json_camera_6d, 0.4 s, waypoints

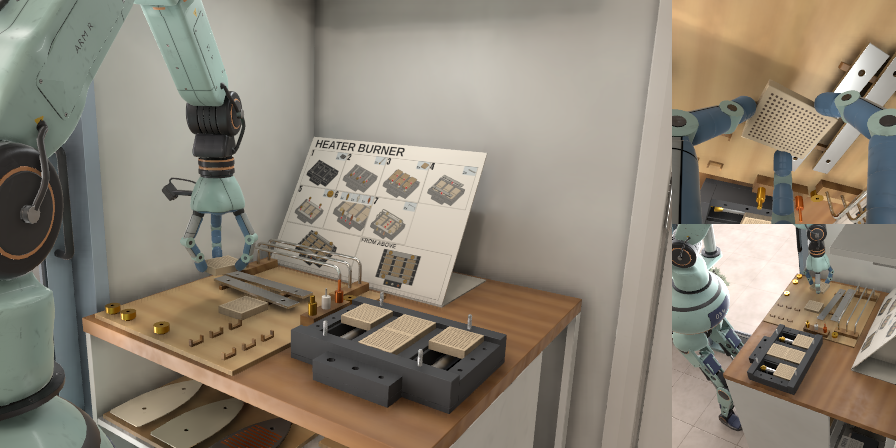R -201 63 1071, -1 97 24, 71 -16 68, 57, tips 0 -34 146, 33 18 146, -33 18 146. Base. Camera 405, 2 -97 -24
{"arm": {"position": [-0.201, 0.063, 1.071], "rotation": [-0.702, -0.183, 0.688, 0.712, -0.161, 0.683], "gripper": 0.057, "thumb": [0.000, -0.034, 0.146], "index": [0.033, 0.018, 0.146], "middle": [-0.033, 0.018, 0.146]}, "base": [0.000, 0.000, 0.000]}

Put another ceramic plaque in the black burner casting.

{"arm": {"position": [-0.139, 0.062, 1.021], "rotation": [-0.225, -0.233, 0.946, 0.974, -0.041, 0.222], "gripper": 0.042, "thumb": [0.000, -0.031, 0.145], "index": [0.020, 0.014, 0.143], "middle": [-0.020, 0.016, 0.143]}, "base": [0.000, 0.000, 0.000]}
